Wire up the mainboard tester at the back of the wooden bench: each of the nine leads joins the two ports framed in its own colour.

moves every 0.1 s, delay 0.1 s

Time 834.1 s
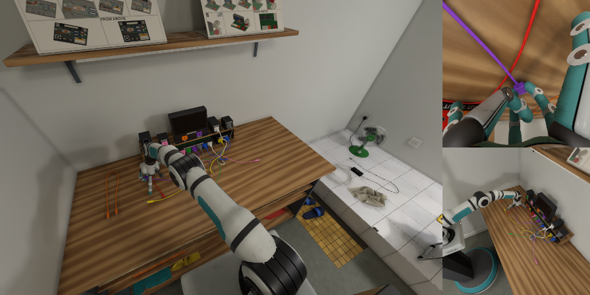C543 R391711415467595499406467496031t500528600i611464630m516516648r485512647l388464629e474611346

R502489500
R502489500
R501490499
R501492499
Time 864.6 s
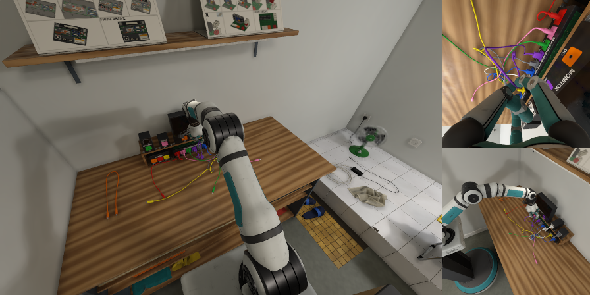C543 R468667451505598520522479595052t500528600i508498646m521530646r478530647l492499646e503574350

hold
hold
hold
hold
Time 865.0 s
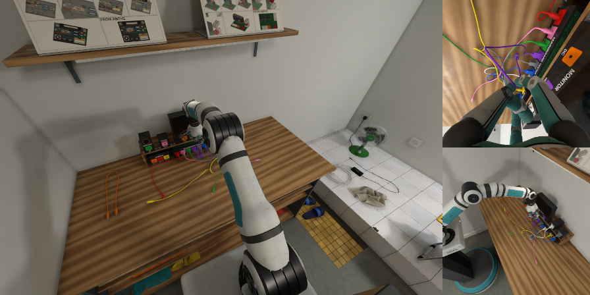C543 R468667451505598520522479595052t500528600i508498646m521530646r478530647l492499646e503574350

hold
hold
hold
hold
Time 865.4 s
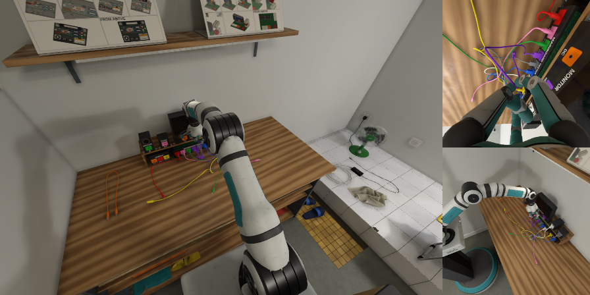C543 R468667451505598520522479595052t500528600i508498646m521530646r478530647l492499646e503574350

hold
hold
hold
hold
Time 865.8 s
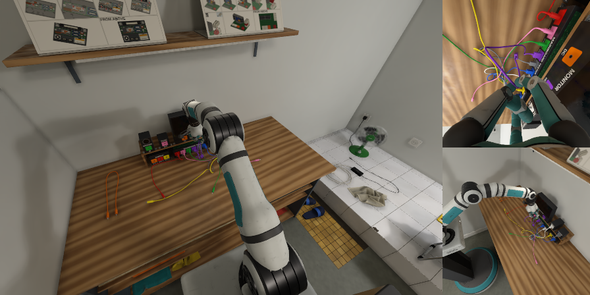C543 R468667451505598520522479595052t500528600i508498646m521530646r478530647l492499646e503574350

hold
hold
hold
hold
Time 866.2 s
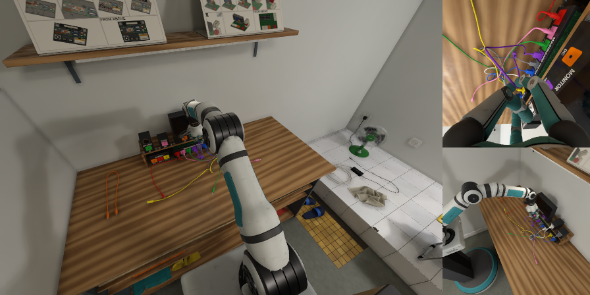C543 R468667451505598520522479595052t500528600i508498646m521530646r478530647l492499646e503574350

hold
hold
R497489495
R491480490
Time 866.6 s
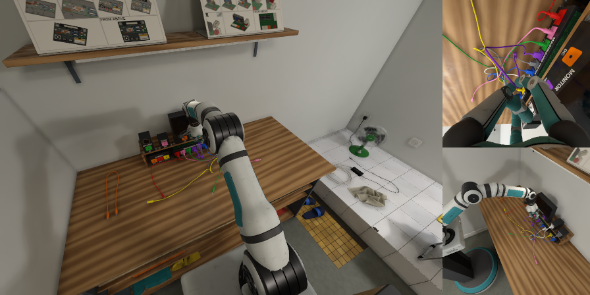C543 R468667451505598520522479595052t500528600i508498646m521530646r478530647l492499646e503574350

R484477484
R478481479
R472487475
R467493473
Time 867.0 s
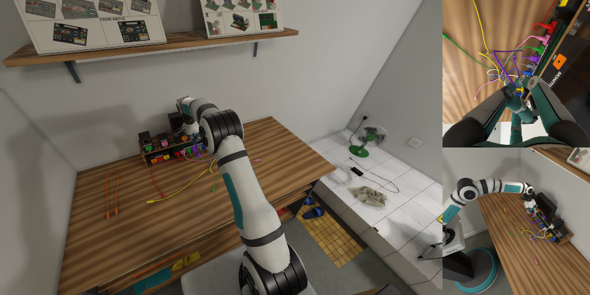C543 R461659445505598520522479595052t500528600i508498646m521530646r478530647l492499646e501568345

R465498473
R464501473
R463504475
R464506476
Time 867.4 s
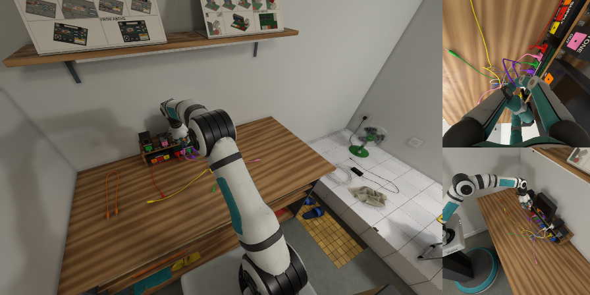C543 R448658436505598520522479595052t500528600i508498646m521530646r478530647l492499646e495565339

R468508479
R472509481
R478508485
R484506489
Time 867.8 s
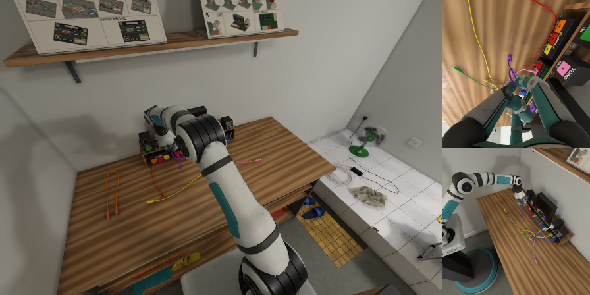C543 R433661426505598520522479595052t500528600i508498646m521530646r478530647l492499646e489568336

R490503494
R495502496
R498500498
hold
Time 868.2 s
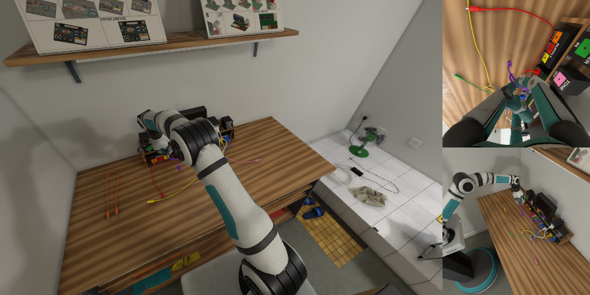C543 R426664422505598520522479595052t500528600i508499646m521530646r478530647l492499646e486569336

hold
hold
hold
hold
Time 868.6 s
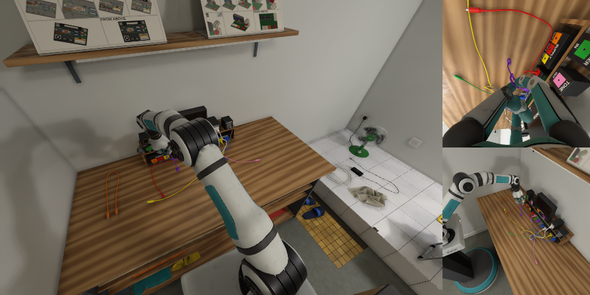C543 R426664422505598520522479595052t500528600i508499646m521530646r478530647l492499646e486569336

hold
hold
hold
hold
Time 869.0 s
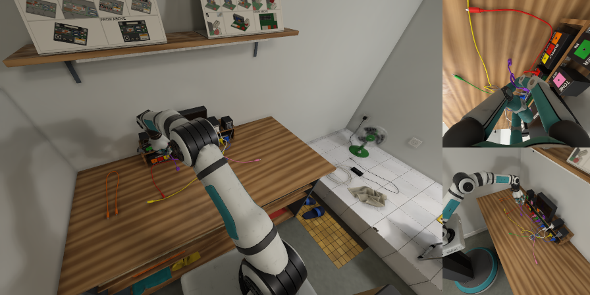C543 R426664422505598520522479595052t500528600i508499646m521530646r478530647l492499646e486569336

hold
hold
hold
hold
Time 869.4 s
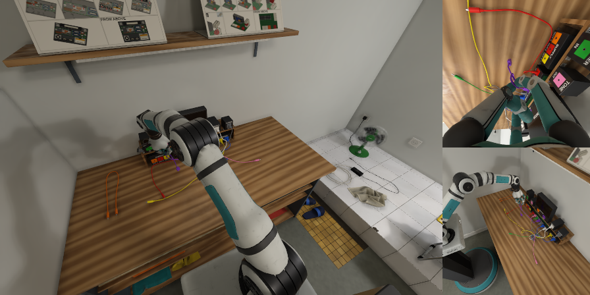C543 R426664422505598520522479595052t500528600i508499646m521530646r478530647l492499646e486569336

hold
hold
hold
R494501499
